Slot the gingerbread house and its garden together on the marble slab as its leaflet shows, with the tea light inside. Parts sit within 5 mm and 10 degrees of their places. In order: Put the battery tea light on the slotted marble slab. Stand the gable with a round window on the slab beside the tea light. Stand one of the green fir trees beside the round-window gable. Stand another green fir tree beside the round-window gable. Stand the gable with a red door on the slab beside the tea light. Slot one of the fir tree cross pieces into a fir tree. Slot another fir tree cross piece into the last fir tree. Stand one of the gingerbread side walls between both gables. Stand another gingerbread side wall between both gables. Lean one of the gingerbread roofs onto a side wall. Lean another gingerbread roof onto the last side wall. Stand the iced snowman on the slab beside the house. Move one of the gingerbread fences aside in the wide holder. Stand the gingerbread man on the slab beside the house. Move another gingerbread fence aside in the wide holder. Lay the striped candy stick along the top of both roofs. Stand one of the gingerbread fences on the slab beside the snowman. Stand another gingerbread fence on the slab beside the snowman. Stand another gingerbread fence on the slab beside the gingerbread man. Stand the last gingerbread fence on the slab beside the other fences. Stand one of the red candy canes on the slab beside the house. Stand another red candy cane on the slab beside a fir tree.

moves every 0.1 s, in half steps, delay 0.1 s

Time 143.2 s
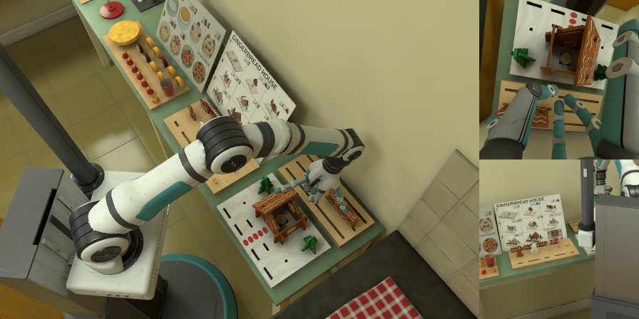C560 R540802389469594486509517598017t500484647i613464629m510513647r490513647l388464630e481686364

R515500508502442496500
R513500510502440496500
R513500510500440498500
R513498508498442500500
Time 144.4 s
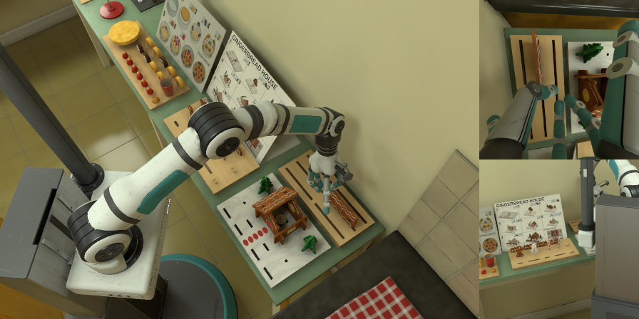C560 R552803395504593465406516532017t500484647i613464629m510513647r490513647l388464630e477687373

R513500508490442503500
R513500508489442505500
R513500508487442504500
R513500506488446503500
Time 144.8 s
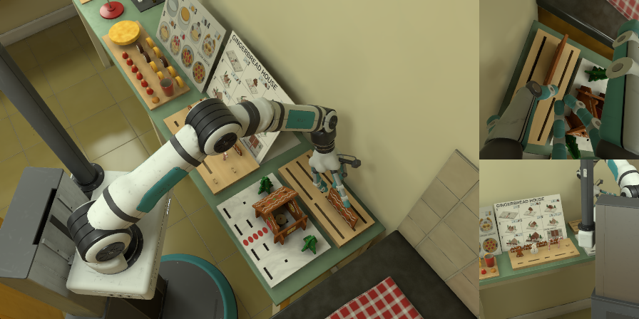C560 R556804397517591462402513488017t500484647i613464629m510513647r490513647l388464630e475687376

R511504505488450503500
R507514505490460503500
R504526502492472501500
R502524500496486500500
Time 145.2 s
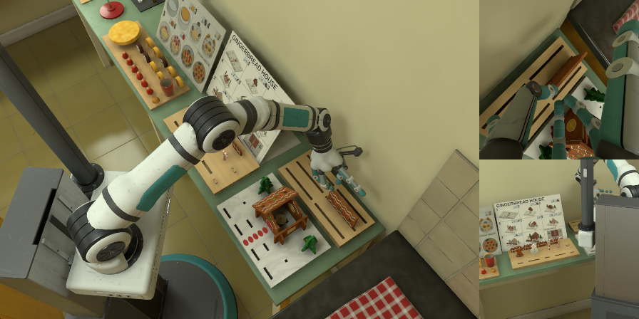C560 R559806399528588462412508453017t500484647i613464629m510513647r490513647l388464630e474687377

R498516498498496500500
R498508498
R498502498500500500500
hold
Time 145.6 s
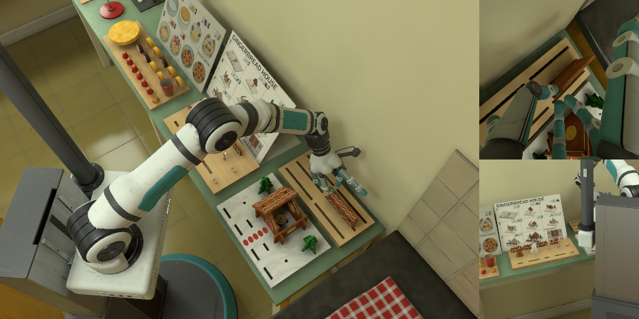C560 R559810399531587462415506447017t500484647i613464629m510513647r490513647l388464630e475690378

hold
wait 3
R496506498
R496514498
R496528498
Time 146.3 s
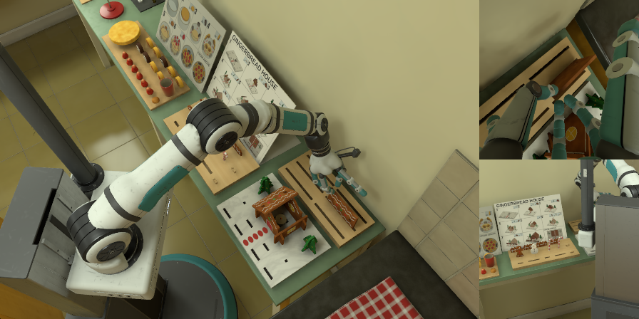C560 R559811399530587462416506447017t500484647i613464629m510513647r490513647l388464630e475690378

R496536500
R496538500
R496532498t500502500m499498500r501499500l499499499
R496522498t500503498m498497498r502497498l499500499
